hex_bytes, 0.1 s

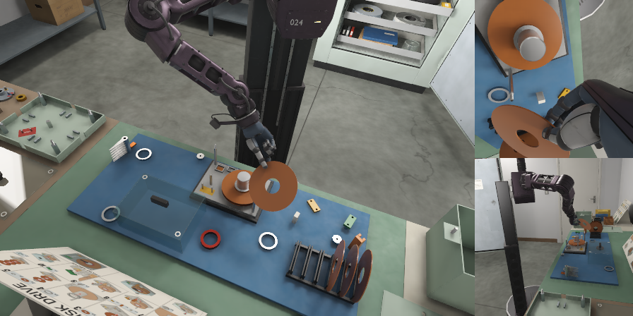R 103 602 518, 33 33 -88, 40 80 45, 0, tips 12 36 104, 19 45 105, 4 45 105, -9 36 47, -19 35 43. Base. Camera 799, 4 74 67, 100 -5 0

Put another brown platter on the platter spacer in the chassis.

86682470D85C79969FFFF800800800800800800800800800800800800800800800800800800
